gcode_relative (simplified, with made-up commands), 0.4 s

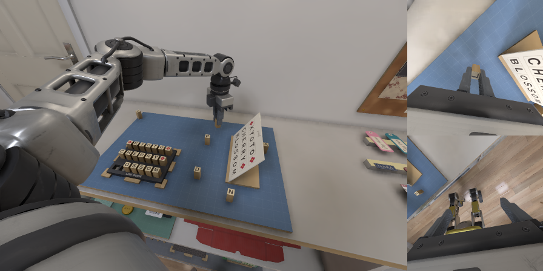R 290 -170 264, 0 0 -100, 0 -100 0, 110. L 557 320 72, 0 0 -100, -46 -89 0, 17. Base. Head 37 40. Camera 108 51 432, 61 46 -65, 60 -80 0

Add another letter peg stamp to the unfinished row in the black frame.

T2 G91 G1 X-32.7 Y11.8 Z24.7 A0.1 B0.0 C-4.2 S0.0
